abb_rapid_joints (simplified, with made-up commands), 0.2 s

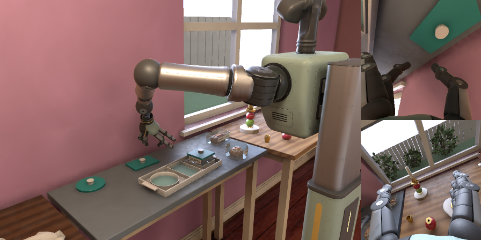R joints -36 4 83 136 -59 13 160, 317 -521 274, 100 -4 -7, -6 -95 -30, 126, tips 0 -75 145, 23 74 147, 0 74 147, -23 74 147. L joints 103 49 -124 90 -41 12 -6, 635 267 91, 26 -32 -91, 77 64 0, 44, tips 0 32 145, 23 -100 132, 0 -30 147, -23 -103 129. Torso joints 753. Base. Camera -482 1011 631, 74 -61 -30, -64 -77 -1
T_ROB_R: MoveAbsJ [-35.5,4.0,82.7,135.7,-59.1,13.4,159.6], v10, fine, tool0;
T_ROB_R: g_MoveTo 126.1;
T_ROB_R: Set_thumb [0.0,-75.3,145.1];
T_ROB_R: Set_index [23.0,73.7,146.7];
T_ROB_R: Set_middle [0.0,73.7,146.7];
T_ROB_R: Set_ring [-23.0,73.7,146.7];
T_ROB_L: MoveAbsJ [102.6,49.0,-124.0,89.5,-41.4,12.2,-6.2], v10, fine, tool0;
T_ROB_L: g_MoveTo 44.1;
T_ROB_L: Set_thumb [0.0,31.8,145.5];
T_ROB_L: Set_index [23.0,-99.6,131.8];
T_ROB_L: Set_middle [0.0,-30.0,146.8];
T_ROB_L: Set_ring [-23.0,-102.8,129.0];
Set_torso [753.1];
Set_base [0.0,0.0,0.0];

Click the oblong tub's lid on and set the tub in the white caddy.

T_ROB_R: MoveAbsJ [-35.4,3.7,82.3,135.4,-59.1,13.4,158.9], v10, fine, tool0;
T_ROB_R: Set_index [23.0,73.6,146.8];
T_ROB_R: Set_middle [0.0,73.6,146.8];
T_ROB_R: Set_ring [-23.0,73.6,146.8];
T_ROB_L: MoveAbsJ [99.1,52.0,-123.3,85.3,-39.8,13.1,-9.8], v300, fine, tool0;
T_ROB_L: g_MoveTo 44.0;
T_ROB_L: Set_thumb [0.0,31.9,145.4];
T_ROB_L: Set_index [23.0,-103.6,127.8];
T_ROB_L: Set_middle [0.0,-29.4,146.8];
T_ROB_L: Set_ring [-23.0,-102.9,129.3];
Set_torso [756.7];
